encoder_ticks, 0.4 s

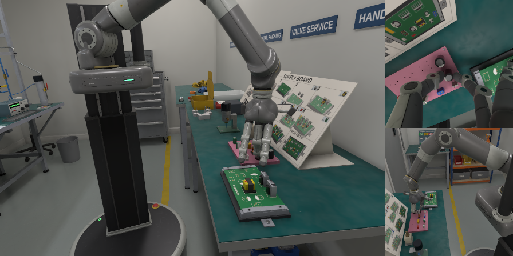R joints -64 56 -14 90 4 42 77, 423 476 847, 4 -3 -100, 72 -69 5, 18, tips 0 -22 176, 30 121 160, 0 19 179, -30 124 158. Torso joints 845. Base. Camera 1007 62 1159, -91 28 -31, 31 95 -4
1320,2684,1891,3069,2088,2527,2924,18,0,-22,176,30,121,160,0,19,179,-30,124,158,845,0,0,2048

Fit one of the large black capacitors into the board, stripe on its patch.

1319,2676,1889,3072,2085,2533,2923,1,0,-7,170,30,111,168,0,-6,168,-30,113,166,845,0,0,2048
